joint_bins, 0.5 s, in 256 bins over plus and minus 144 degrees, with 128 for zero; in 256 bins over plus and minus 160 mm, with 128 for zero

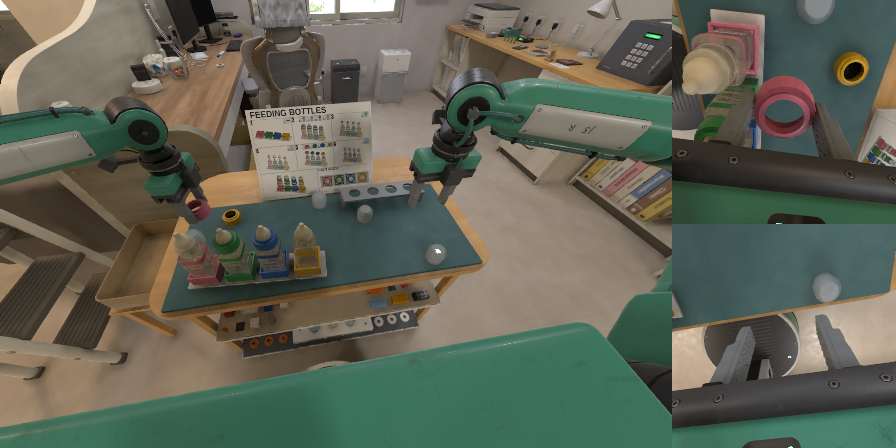R joints 111 61 -99 125 -77 92 -118, 459 -271 939, 1 0 -100, 1 -100 0, 61. L joints 108 52 -106 109 100 -84 137, 555 262 897, 1 0 -100, 99 -14 1, 55. Torso joints 500. Base. Camera 131 -12 1286, 64 -10 -76, -15 -99 0

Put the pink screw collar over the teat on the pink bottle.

128 128 128 128 128 128 128 141 133 135 128 138 131 125 141 119 127 128 128 128
